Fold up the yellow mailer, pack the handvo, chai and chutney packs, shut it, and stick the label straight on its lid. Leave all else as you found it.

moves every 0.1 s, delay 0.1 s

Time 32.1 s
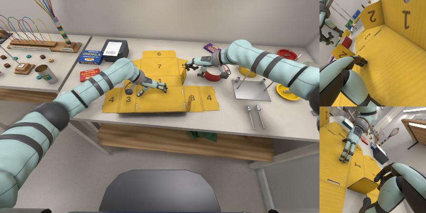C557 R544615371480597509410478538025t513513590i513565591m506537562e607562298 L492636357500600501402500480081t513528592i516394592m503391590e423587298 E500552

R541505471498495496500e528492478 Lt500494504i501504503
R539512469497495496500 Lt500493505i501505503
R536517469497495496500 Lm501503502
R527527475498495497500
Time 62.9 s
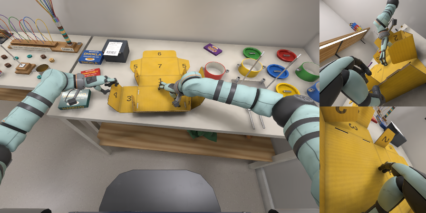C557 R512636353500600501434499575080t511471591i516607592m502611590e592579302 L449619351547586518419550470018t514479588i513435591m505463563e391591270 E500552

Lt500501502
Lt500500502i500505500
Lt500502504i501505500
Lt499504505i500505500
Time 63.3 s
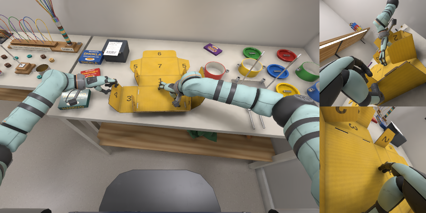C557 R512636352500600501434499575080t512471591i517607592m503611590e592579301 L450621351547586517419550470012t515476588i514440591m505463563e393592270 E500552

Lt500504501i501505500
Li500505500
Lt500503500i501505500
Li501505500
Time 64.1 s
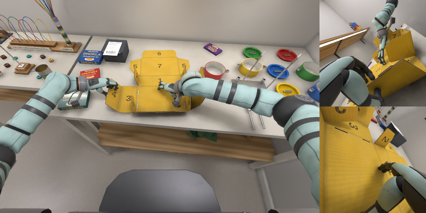C557 R511636352499600501434499575080t513471591i517607592m503610590e592579301 L450622351548586518419551470012t514482591i516451592m505463563e393593269 E500552

Li501505500
Lt500497500i500501499
Lt501493498i501503496m500500498
Lt501489497i501506495m500500497
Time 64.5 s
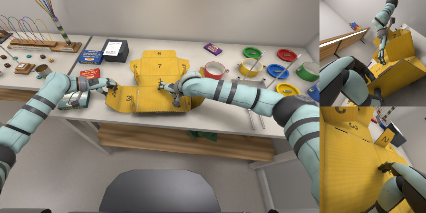C557 R511636352499600501434499575080t513471591i517607592m503610590e592579301 L450622351548586518419551470008t514480591i516456591m505463562e393593269 E500552

Lt501490496i502508495
Lt501491496i501507497m500500497
Lt501490495i501505498
Lm500500497
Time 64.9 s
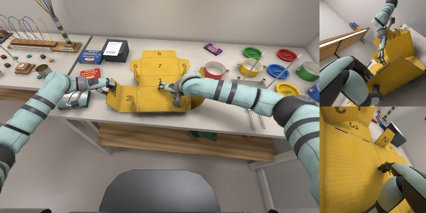C557 R512636352499600501434499575080t512471591i517607592m503610590e592579301 L450622351548586518419551471001t514475590i517462587m505462561e393593269 E500552

Li501505498
hold
Lm500500498
Li501505497
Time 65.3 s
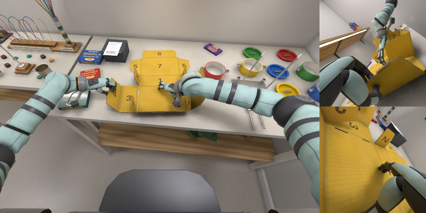C557 R512636352499600501434499575080t512471591i517607592m503610590e592579301 L450622351548586518419551471001t514475591i517462588m505461559e393593269 E500552

Lm500500498
hold
L502491501499502503500
L503479500497506507500m500500498
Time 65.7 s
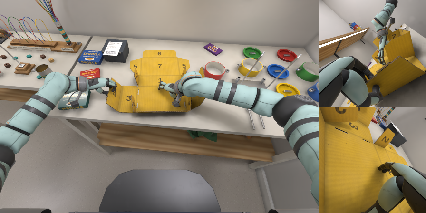C557 R512636352499600501434499575080t512471591i517607592m503610590e592579301 L450621351546587517418549472001t514474591i517462588m505460558e392591270 E500552

L511472500496507511500
L523470500496505514500t502489495i502510494m500500498
L530471501496503515500t502487494i502510493
L533476501496503515500
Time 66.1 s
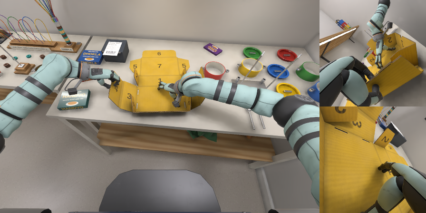C557 R511636352499600501433499575080t513471591i517607592m503610590e592579300 L458609350529595508408530476001t514474591i517462590m505460556e390579280 E500552

L535483501496502515500
L537488501496502515500
L538493501497502516500
L539498501497501515500
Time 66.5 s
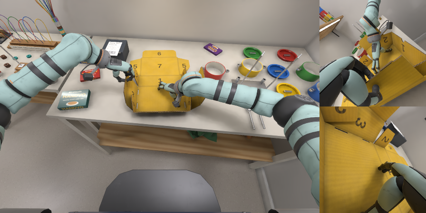C557 R511636352499600501434499575080t513471591i517607592m503610590e592579300 L473604351506600502402506479001t513474592i517462590m505460555e399570294 E500552

L538503501497500514500i502510491m500501499
L535507501497500514500
L532511501497500512500
L530513501498499509500
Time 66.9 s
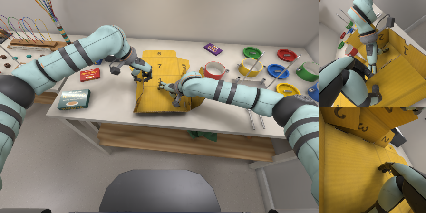C557 R511636352499600501433499575080t513471591i517607592m503610590e591579300 L487607351484599497403484479001t512474591i517461591m505460554e414564306 E500552

L525514501498499506500i503512490m500501499
L520513501499500504500
L502500500501500497500t504486494i503514487m500501499
L478483500502500487500
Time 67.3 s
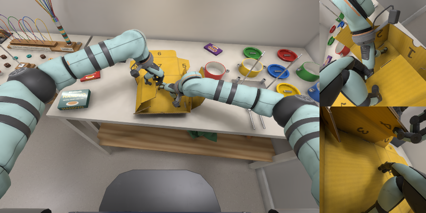C557 R511636352499600501434499575080t512471591i517607592m503610590e591579300 L493611351478598496405478479001t512474591i516459593m505461553e421565308 E500552

L460479499503500482500
L453484499503500481500
L453492499503500481500
L455499499504499481500
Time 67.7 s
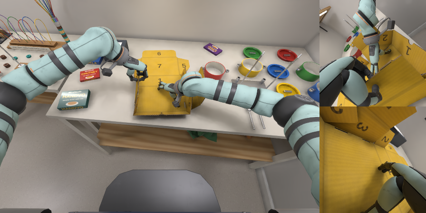C557 R511636352499600501433499575080t513471591i517607592m503610590e592579300 L479604350501600501402501479000t513474591i517462590m505461553e405567300 E500552

L468501500503499487500
L486501500
hold
hold
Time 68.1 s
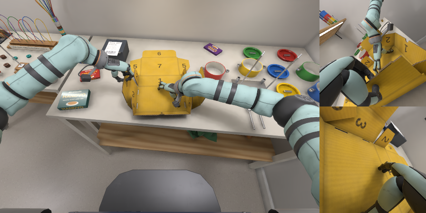C557 R511636352499600501433499575080t513471591i517607592m503610590e592579300 L468604350516599504404517478000t513473592i517462590m505461553e394572289 E500552

hold
L500500501500500499500t503490495i502509491
Lt501496498i501504497
Lt500501500i500499500
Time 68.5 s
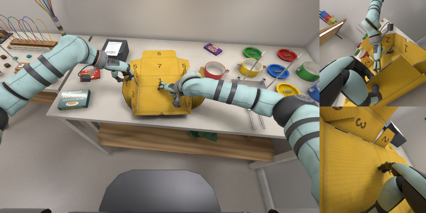C557 R511636352499600501434499575080t513471591i517607592m503610590e592579300 L468604350517599504404517479000t513474591i517462590m505461553e394573289 E500552

Lt500501500i500499501
L500500500t500502500i500498501
Lt500503500i500498501
Lt500505500i499494501m500500501
